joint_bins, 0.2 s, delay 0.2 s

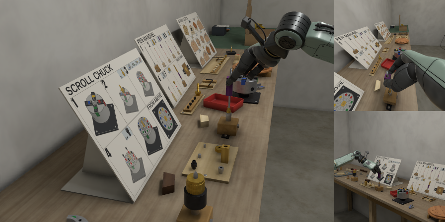R joints 24 6 101 -38 -73 102, 561 -344 180, 58 -24 -78, -39 -92 0, 4, tips 19 41 148, 21 73 150, 8 54 76, -14 51 67. Torso joints 785. Base. Camera 768 598 468, -1 -92 -38, -100 2 -2

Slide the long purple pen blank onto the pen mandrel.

129 128 121 127 134 132 0 128 128 128 128 128 128 128 128 128 128 128 128 128 128 128 128
